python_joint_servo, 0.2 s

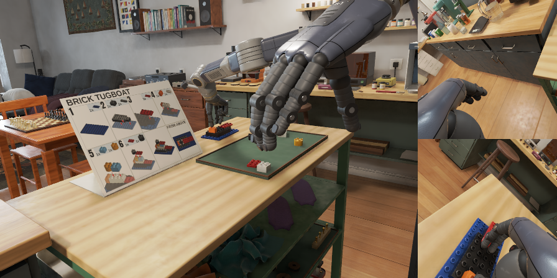R joints 31 76 97 35 -125 -65 82, 370 -704 61, 1 1 -100, -71 -70 -1, 41, tips 14 19 123, 24 75 125, 7 75 125, -10 40 66, -22 39 59. L joints 25 56 -13 98 22 -115 2, 535 287 295, 0 0 -100, -100 0 0, 96, tips 15 12 123, 21 -106 124, 4 -106 125, -13 -107 122, -28 -104 102. Torso joints 645. Base. Camera 731 606 396, -23 -93 -29, -96 26 -6
right.servo_j([0.543, 1.334, 1.697, 0.606, -2.183, -1.134, 1.424])
right.gripper.move(0.041)
right.move_thumb(0.014, 0.019, 0.123)
right.move_index(0.024, 0.075, 0.125)
right.move_middle(0.007, 0.075, 0.125)
right.move_ring(-0.010, 0.040, 0.066)
right.move_little(-0.022, 0.039, 0.059)
left.servo_j([0.440, 0.977, -0.234, 1.715, 0.375, -1.998, 0.033])
left.gripper.move(0.096)
left.move_thumb(0.015, 0.012, 0.123)
left.move_index(0.021, -0.106, 0.124)
left.move_middle(0.004, -0.106, 0.125)
left.move_ring(-0.013, -0.107, 0.122)
left.move_little(-0.028, -0.104, 0.102)
torso.move(0.645)
base.move(0.000, 0.000, 0.000)

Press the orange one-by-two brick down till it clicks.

right.servo_j([0.521, 1.338, 1.692, 0.635, -2.187, -1.136, 1.419])
right.gripper.move(0.043)
right.move_thumb(0.017, 0.017, 0.124)
right.move_index(0.023, 0.075, 0.125)
left.servo_j([0.440, 0.979, -0.234, 1.716, 0.376, -2.000, 0.034])
